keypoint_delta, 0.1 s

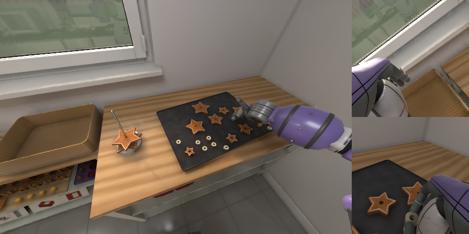R 320 468 445, -29 91 29, 71 0 71, 8, tips 18 30 106, 18 62 108, 6 44 72, -10 40 63. L -491 163 239, 1 100 0, 29 0 -96, 96, tips 15 12 123, 21 -106 124, 4 -106 125, -13 -107 122. Base. Camera 508, 0 73 68, 100 0 0

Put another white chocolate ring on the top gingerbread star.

R481466498499499496490499492t499500500i500498499m500500497r500500498 L500500500 B500500500
